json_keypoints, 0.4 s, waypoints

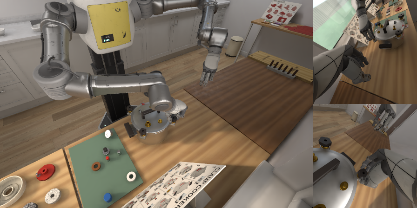R 660 8 157, -1 0 -100, 1 100 0, 25, tips 15 29 134, 28 70 135, 8 70 135, -11 45 61. L 603 271 231, 0 0 -100, -57 82 0, 32, tips 15 -27 135, 26 -74 136, 7 -75 136, -11 -43 71. Base. Camera 956 -342 703, -55 44 -71, 61 79 2
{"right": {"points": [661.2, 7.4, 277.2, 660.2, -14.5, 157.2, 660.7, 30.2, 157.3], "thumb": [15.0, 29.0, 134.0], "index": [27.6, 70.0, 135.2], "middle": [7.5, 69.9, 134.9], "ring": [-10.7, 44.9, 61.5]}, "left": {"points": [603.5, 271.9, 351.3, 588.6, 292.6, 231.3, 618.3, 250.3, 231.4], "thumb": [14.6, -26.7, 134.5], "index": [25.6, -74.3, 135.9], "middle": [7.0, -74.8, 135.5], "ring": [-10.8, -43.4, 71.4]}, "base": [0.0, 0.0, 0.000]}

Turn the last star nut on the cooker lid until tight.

{"right": {"points": [659.0, 8.1, 278.4, 654.6, -6.1, 158.4, 661.6, 22.8, 158.4], "thumb": [19.0, 62.0, 121.0], "index": [23.6, 53.6, 129.4], "middle": [6.4, 54.9, 128.6], "ring": [-10.7, 47.2, 60.1]}, "left": {"points": [602.5, 271.8, 351.9, 587.6, 292.4, 231.9, 617.2, 250.2, 232.0], "thumb": [14.4, -26.8, 134.5], "middle": [7.0, -74.7, 135.5], "ring": [-10.8, -43.4, 71.5]}, "base": [-0.2, -0.1, 0.000]}
